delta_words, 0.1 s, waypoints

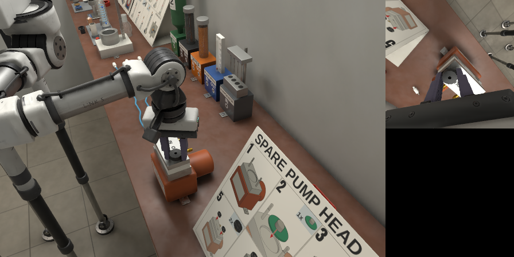R -67 515 503, 1 100 1, -99 0 13, 29. Base. Camera 662, -4 66 75, 100 5 0

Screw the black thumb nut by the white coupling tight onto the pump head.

R left 1 up 1 cw 55 tipleft 1 close 8 B500500500
